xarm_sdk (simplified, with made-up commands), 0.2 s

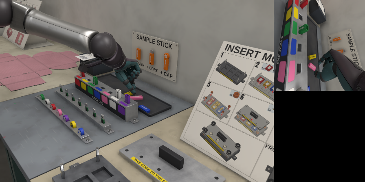R 692 -48 51, 37 -28 -89, 65 76 3, 13, tips 15 27 124, 15 67 126, 7 43 74, -10 40 66, -21 39 60. Base. Camera 145 -735 447, 58 70 -42, 78 -63 1
arm.set_servo_cartesian([691.7, -48.3, 51.3, 177.9, 27.5, 138.4])
arm.set_gripper_position(116)
arm.move_thumb(14.9, 27.1, 124.3)
arm.move_index(15.1, 67.1, 125.7)
arm.move_middle(6.5, 43.3, 73.8)
arm.move_ring(-9.8, 39.9, 65.9)
arm.move_little(-21.1, 39.1, 59.7)
base.move(0.0, 0.0, 0.0)

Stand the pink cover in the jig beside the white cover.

arm.set_servo_cartesian([692.7, -48.5, 42.9, 186.1, 29.6, 149.8])
arm.move_thumb(14.8, 27.3, 124.3)
arm.move_index(15.0, 66.8, 125.7)
arm.move_middle(6.5, 43.4, 74.1)
arm.move_ring(-9.9, 39.9, 65.6)
arm.move_little(-21.0, 39.2, 60.0)
base.move(0.0, -0.1, 0.0)
